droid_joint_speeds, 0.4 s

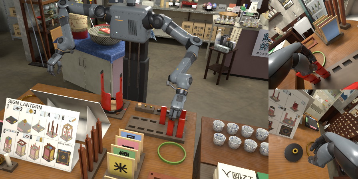R joints 36 98 -74 126 24 -46 97, 496 -372 208, 0 0 -100, 94 -34 0, 17, tips 17 30 123, 25 64 125, 6 63 125, -13 40 67. L joints 9 70 -28 90 56 -33 28, 587 478 156, 8 -9 -99, -99 -9 -7, 2, tips 16 -38 123, 24 -56 125, 6 -57 124, -13 -40 58. Torso joints 801. Base. Camera 1619 616 938, -81 -29 -51, -36 93 4

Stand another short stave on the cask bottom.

[0.00, 0.00, 0.00, 0.00, 0.00, 0.00, 0.00, 0.83, 0.000, 0.000, 0.000, 0.000, 0.000, 0.000, 0.000, 0.000, 0.000, 0.000, 0.000, 0.000, -0.02, 0.16, 0.07, 0.18, 0.13, -0.07, -0.05, 1.00, 0.000, 0.000, 0.000, 0.000, 0.000, 0.000, 0.000, 0.000, 0.000, 0.000, -0.007, -0.005, 0.000, 0.000, 0.000, 0.000]
